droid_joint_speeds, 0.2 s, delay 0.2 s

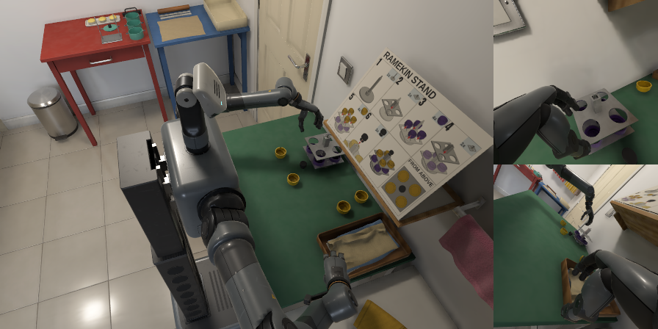R joints -25 107 -28 123 11 24 34, 377 -293 96, 21 18 -96, 39 89 25, 58, tips 17 10 124, 27 84 125, 6 84 124, -16 84 121. L joints 7 54 -8 111 59 -60 29, 577 308 156, 0 -36 -93, -100 3 -1, 59, tips 17 -9 123, 27 -84 125, 6 -85 125, -16 -85 121. Torso joints 720. Base. Camera 5 -607 1148, 18 62 -77, 95 -30 -1

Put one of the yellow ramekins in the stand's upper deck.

[0.01, -0.01, -0.01, -0.01, -0.02, 0.00, 0.02, 0.40, 0.000, 0.000, 0.000, 0.000, 0.000, 0.000, 0.000, 0.000, 0.000, 0.000, 0.000, 0.000, -0.47, 0.07, 0.14, 0.34, -0.23, 0.07, 0.00, 0.35, 0.000, 0.000, 0.000, 0.000, 0.000, 0.000, 0.000, 0.000, 0.000, 0.000, 0.000, 0.000, 0.000, 0.000, 0.000, 0.00]
